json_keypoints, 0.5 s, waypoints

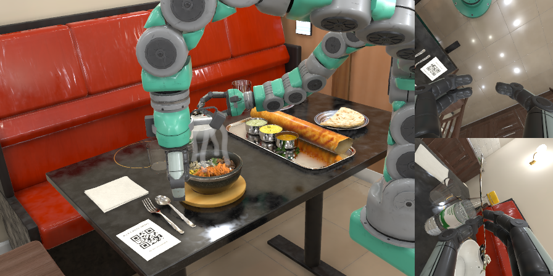R 809 285 181, 53 84 -11, 41 -14 90, 0, tips 0 -8 145, 12 5 144, -12 6 147. L 134 706 331, 0 0 -100, -90 44 0, 36, tips 0 27 129, 12 -26 131, -12 -26 130. Camera -463 977 711, 80 -44 -41, -51 -86 -7
{"right": {"points": [744.7, 184.8, 194.0, 804.7, 286.8, 171.7, 812.9, 284.0, 189.7], "thumb": [0.0, -7.7, 145.1], "index": [11.5, 5.2, 144.3], "middle": [-11.5, 6.5, 146.9]}, "left": {"points": [134.0, 705.6, 450.7, 109.5, 718.3, 330.6, 159.4, 693.6, 330.7], "thumb": [0.0, 27.0, 129.2], "index": [11.5, -25.7, 130.6], "middle": [-11.5, -25.8, 130.4]}}

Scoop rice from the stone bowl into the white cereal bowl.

{"right": {"points": [764.6, 184.5, 212.4, 831.2, 282.0, 188.6, 843.3, 275.1, 202.9], "thumb": [0.0, 13.9, 133.6], "index": [11.5, -17.8, 130.3], "middle": [-11.5, -7.5, 139.9]}, "left": {"points": [134.9, 705.2, 450.7, 110.0, 718.1, 330.6, 160.7, 693.0, 330.7], "index": [11.5, -25.8, 130.5], "middle": [-11.5, -25.9, 130.3]}}
